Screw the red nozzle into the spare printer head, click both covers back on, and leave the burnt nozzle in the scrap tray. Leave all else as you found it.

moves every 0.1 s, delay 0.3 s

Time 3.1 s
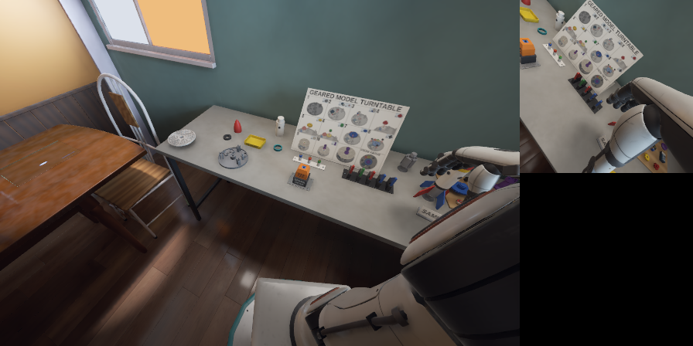C547 R628607331500600501507499600136t521485675i530648677m506649678r482650673l460647646e539531254

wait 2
Ri501500500m501500500r500485502l500497502
Ri503500500m502500500r501441491l502469509
Rm503500500r502416458l509424494
Ri503501500r503429424l511413454
Rr501467433l506445432
Rr501494465l502484452
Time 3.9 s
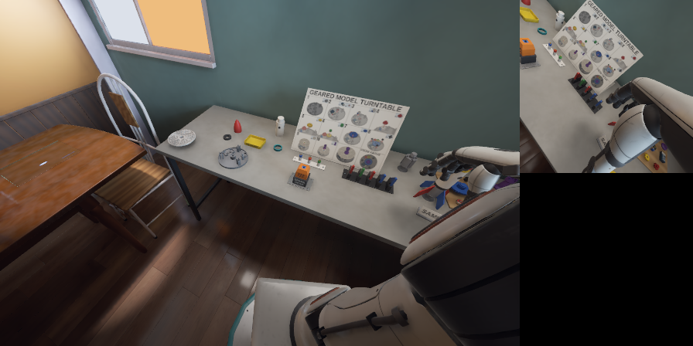C547 R628607331500600500507500600136t521485675i532648677m508649678r483589661l464610655e539531254

Rr501500492l499503479
Ri500499500r501501498l501501494
R493501504500501500500t500506502i500494501m500494500l501501495
R484503510500502500500t500511502i500489501m500488500
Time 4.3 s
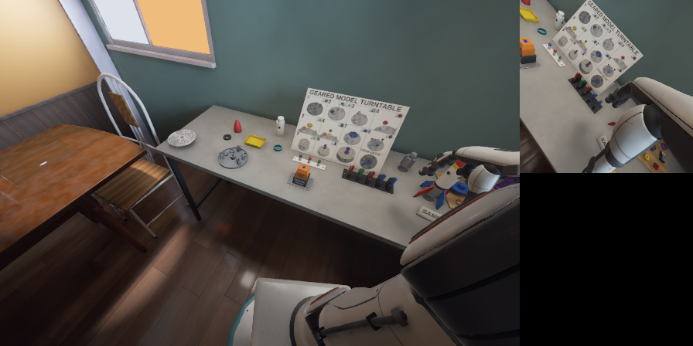C547 R628607331500600501507499600136t521484675i534648677m509649678r485557596l469554590e538531254

R472506517500504500500t500511501i500493499m500488500
R463509524500505500500t500511500i500496498m500488500
R457510527500506499500t500509499i500494498m500488500
R456510528501506499500t500511500i500489500m500488500
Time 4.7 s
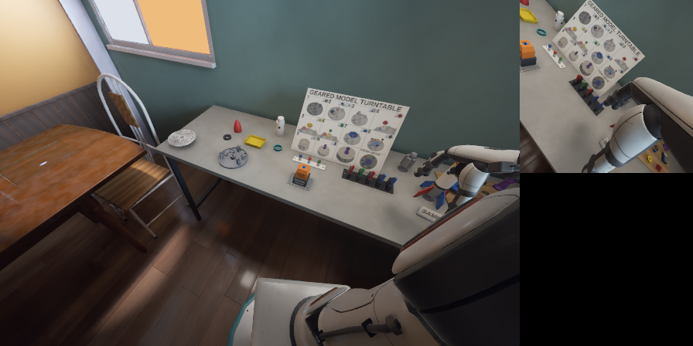C547 R624608334499600500509500600125t521492677i534637680m509640678r486557594l470555585e536531253

R455510528501506500500t500512500i500488500m500488500
R455510528501506500500t500512500i500487500m500488500
R454510529501506500500t500511500i500488500m500488500
R455510529501506500500t500510500i500488500m500488500
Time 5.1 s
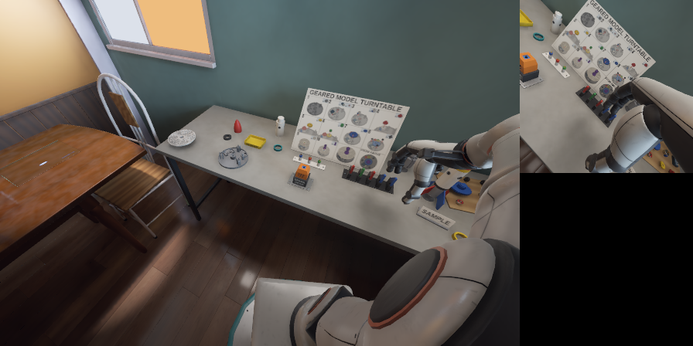C547 R605612345500600500518500598100t522505677i533627678m509626678r486557594l470555585e529533245

R455510529502506500500t500510500i500488500m500489500
R454510529502506500500t500510500i500495500m500495500
R454510529501506501500t500501500i501500500m501500500
R455511528501506501500t500510498i500494499m500493498r500500498l500500498
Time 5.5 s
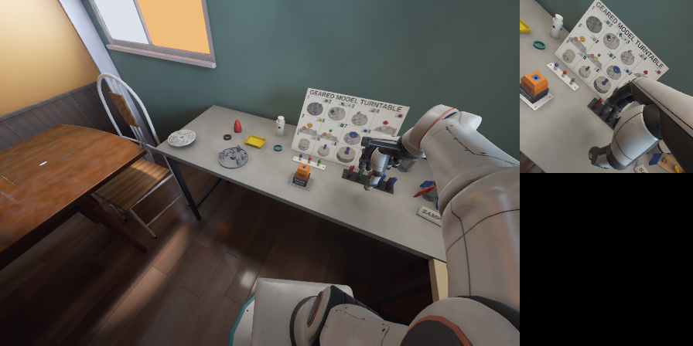C547 R585617358501600499528501596070t522519677i533611678m509610678r486557594l470555585e529534238

R456511528501506501500t500501500i500497500m500498500r500500499l501500500
R456510528501506501500t500507499i499496499m500496499l500500499
R456510529501506501500t501518497i499491499m500493498r500500497l501501497
R458510527501506500500t500499500i500501500m500502500r500500501l500500501
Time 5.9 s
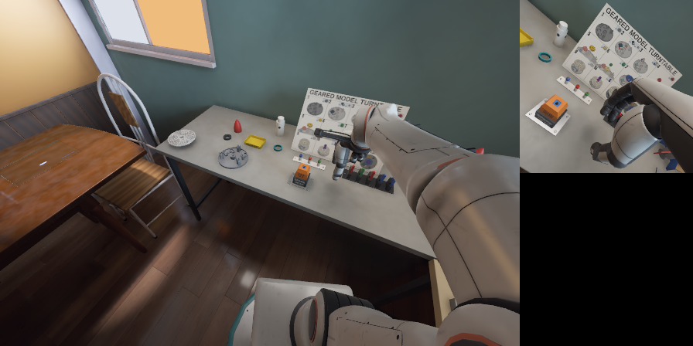C547 R565622370501600499537500593055t522528676i534605678m509604677r486557593l470555584e536533239

R465508522501505500500m500504501
R475506515501503501500m500506502
R486503508501502502500
hold
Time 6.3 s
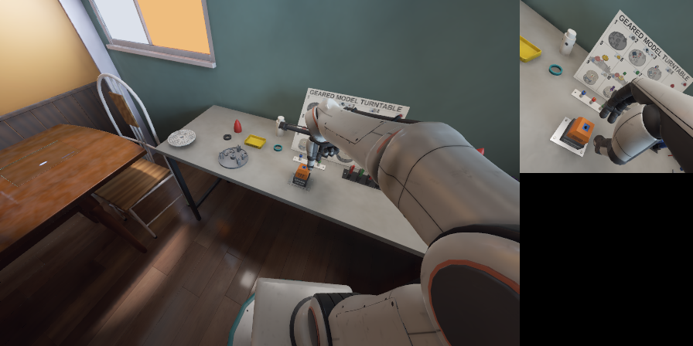C547 R547626381501600499546500589044t522536675i533601677m509601677r486557592l470556583e540531250

R500499500
hold
hold
R501500499
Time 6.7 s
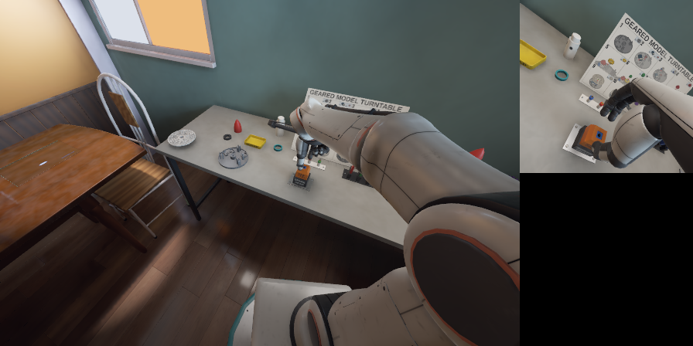C547 R541628385500600500548500588056t521528676i534605678m509605678r486557594l470555585e540531256

hold
R502499499
hold
hold
R501501498
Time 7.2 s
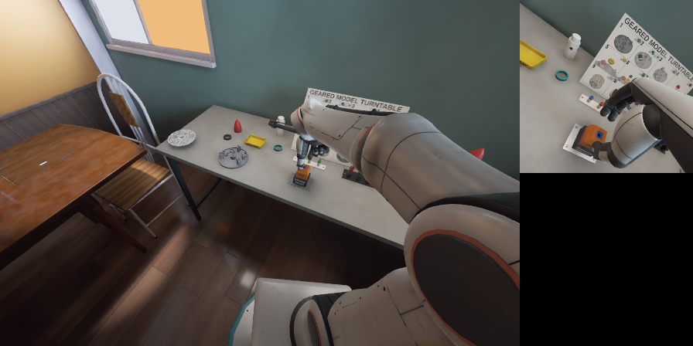C547 R541628385500600500548500588056t521528676i534605678m509605678r486557594l470555585e540531255

R501507496
R502514494t500503500i500498500m500497500
R501519495t500505500i500496500m500495500
R501521498m500495500
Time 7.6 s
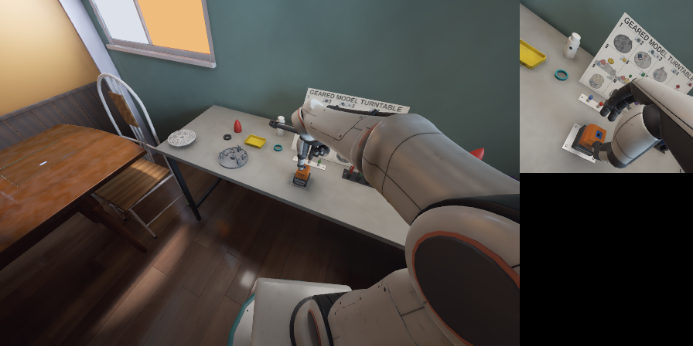C547 R542629384500600500548500588056t521528676i534605678m509605678r486557594l470555585e540531255

R500519500t500504500i500496500m500495500
R500515499i500496500m500495500
R500508499t500503500m500495500
R501502499i500496500m501500500
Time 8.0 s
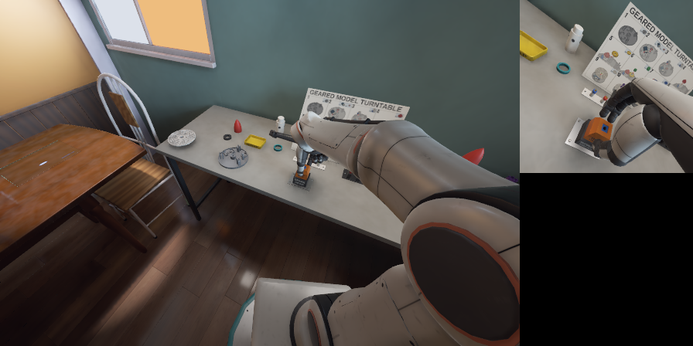C547 R542637383500600500548500588047t522532676i533601678m509600678r486557594l470555585e540531257

Rt500503501i500496501m500501500
Rt500498500
Rt500505499i500498499m499495499r500500499l501500499
Rt501519495i499492497m499488496r500500496l501501497
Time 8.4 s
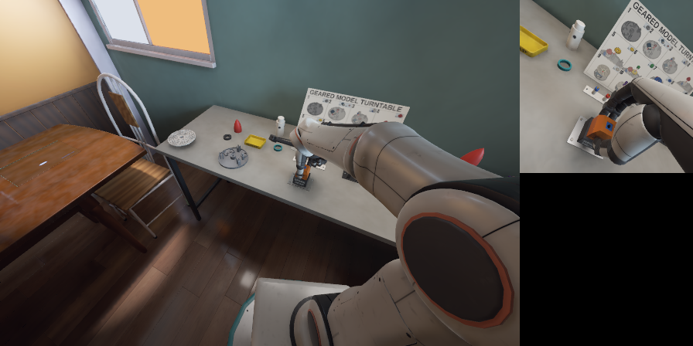C547 R542640383500600500548500588041t522535676i534597678m509598678r486557594l470555585e540531259

Rt503533490i498485495m499483494l501501496
Rt503535489i498483495m499482493r500500496l501501496
Ri498483495m500481493r500500496l501501496
Rr500500496
Rt503534489r500501496l500501497
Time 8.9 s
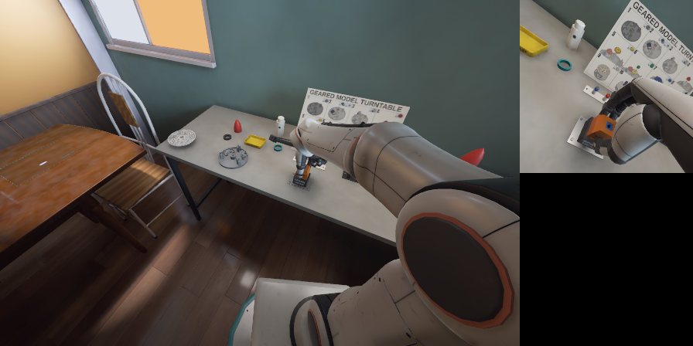C547 R542640383500600500548500588037t522538676i534595678m508597678r486557591l470556582e540531258

R500498500r500501496l500501497
hold
Rr500501496l500501497
hold
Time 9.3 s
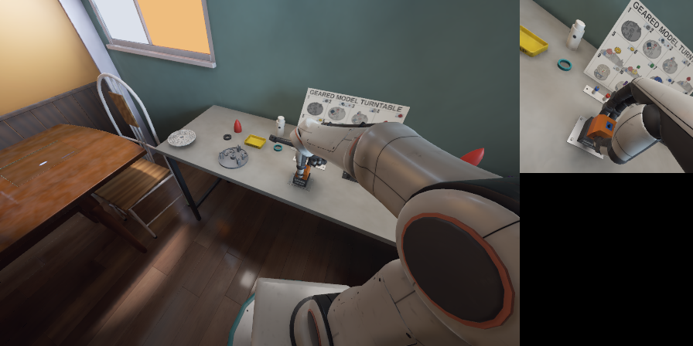C547 R542640383500600500548500588037t522538676i534595677m509596678r486558586l470557578e540531258

Rr499501497l500501497
R500495500
R500491499r499502498
R500486499
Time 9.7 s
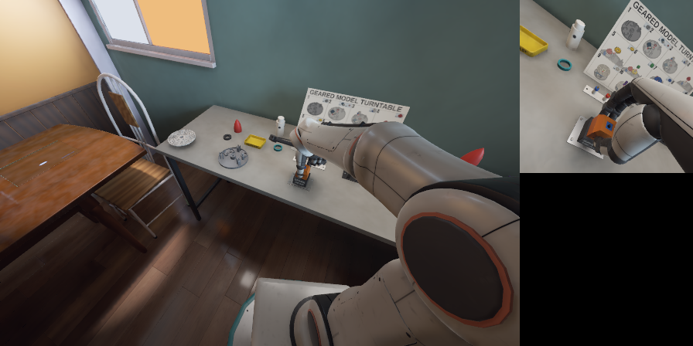C547 R542640383500600500548500588037t522538676i534595677m509596678r486559582l469559574e540531259

R500484499
R501481499
R503472498
R513473493
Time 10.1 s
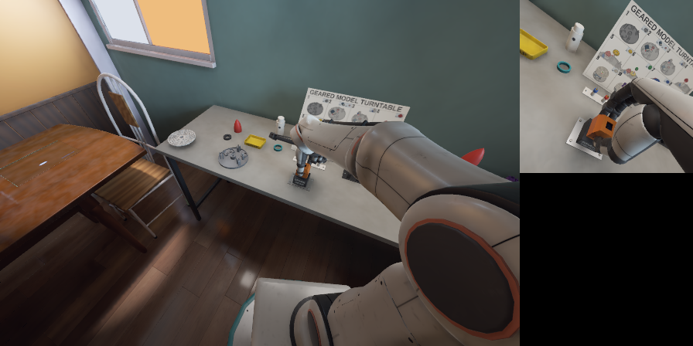C547 R542636383500600500548500588037t522538676i534595677m509596678r486560580l469559572e540531256

R528483486
R538498481
R539511480
R532523483
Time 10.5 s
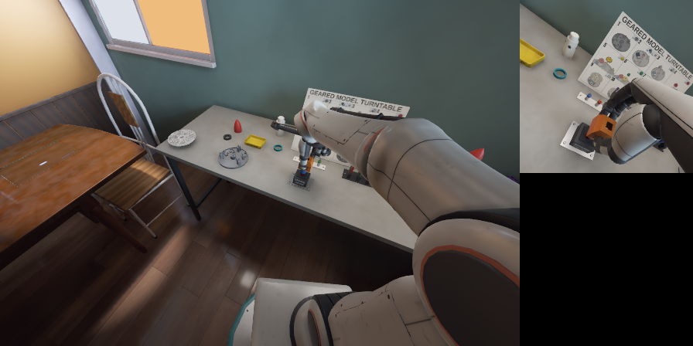C547 R546626381500600500548500588037t522538676i534595677m510596678r485560580l469559572e541532249

R519532490
R509537495
R503538498
R500534499
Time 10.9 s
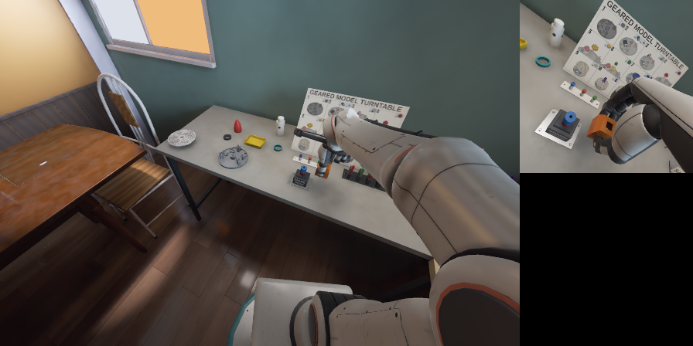C547 R560630375499600500548500588037t522538676i534595677m510596678r485560580l469559572e539532246

R499526500
R499515500t502518496i499492498m499490497
R500506499t500501500i500499500m500499500
Rt500499500i500501500m500501500
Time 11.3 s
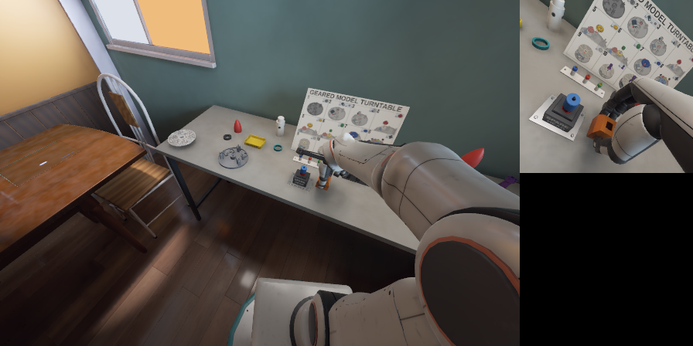C547 R562648373500600500548500588037t522538676i534595677m510596678r485560580l469559572e540531254

Rt500499500i500502500m500502500
R500500500t500499500i500502500m500502500
Rt500498500i500503500m500503500
Rt500492500i500508500m500508500r500500504l501498503
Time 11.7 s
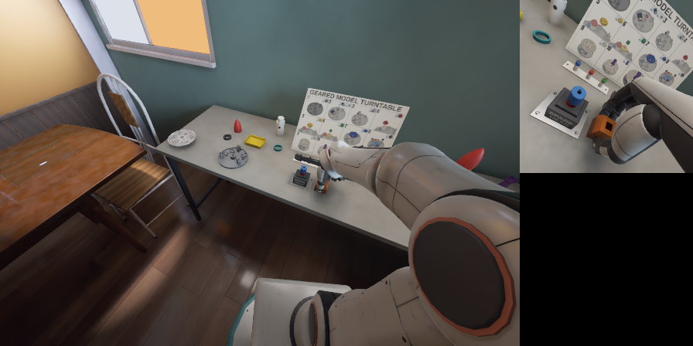C547 R562651373500600500548500588040t522535677i534596678m509597678r485560580l469559572e540531255

Ri500507500m500506500r500498505l501496505
Rt500495500r501496506l501497508
Rr500498508l500499504
Rl501500503
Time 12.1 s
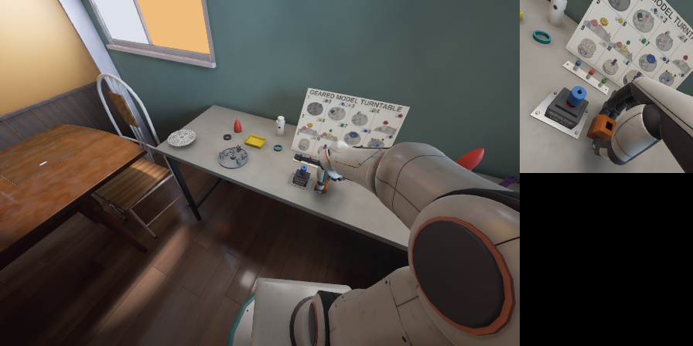C547 R562651373500600500548500588051t522531676i534602678m509604678r486560582l469558574e540531255

Rr500500506l501500502
Rr500500503l501500502
Rr500500503l500500503
hold
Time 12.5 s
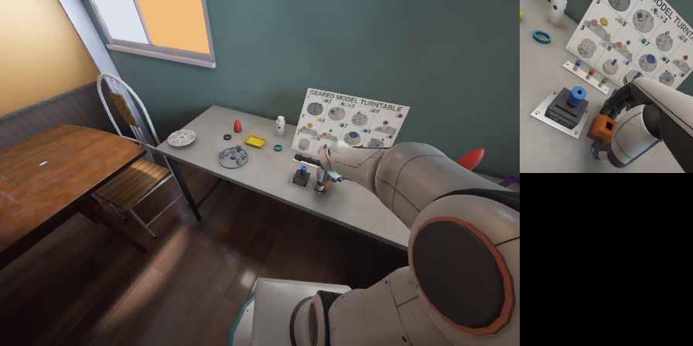C547 R562651373500600500548500588056t522527676i534605678m509605678r486557590l469556580e540531255

R500494499l500500502
R500485499
R499473501l501500501
R496464502
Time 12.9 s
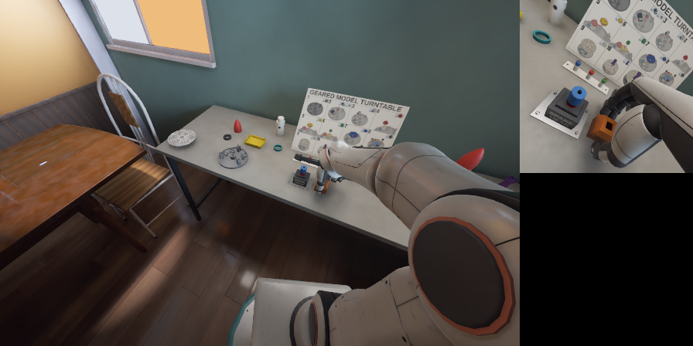C547 R562650373500600500548500588056t522527676i534605678m509605678r486557594l469556584e540531254

R486463506500499500500t500505500i500495500m500495500
R474470512499498500500t500510500i500490500
R467479517499497500500t500505500i500496500m500495500
R466486517500496500500t500503500i500496500m500495500
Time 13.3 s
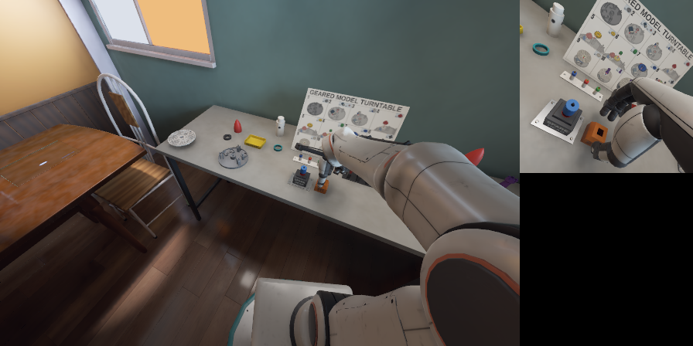C547 R559636375500600501548499588055t522528676i534604678m509604678r486557594l470556584e540532248

R471496514t499503500i500498500m500495500
R479507510t500505499i499497500m499497499r500500499l500500499
R488514506500499501500t500501500m500498500r500500499l500500501
R495516502t500503500i500496500m500495500r499500500
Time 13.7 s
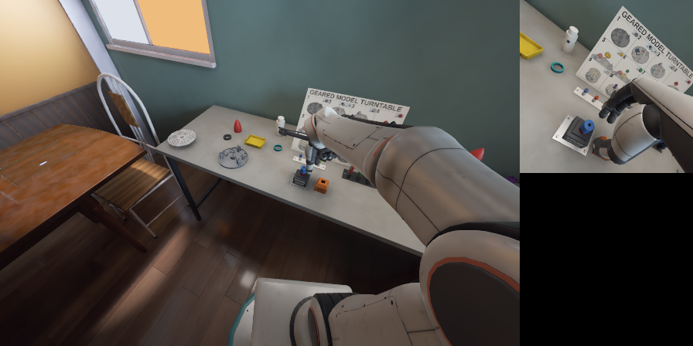C547 R545630381501600500544499590041t522535677i534597678m509597678r486557594l470556584e541531252

R499513499m500496500r500500501l500500501
R501506499t500503500i500496500m500495500
Rt500504500i500496500m500495500
Ri500496500
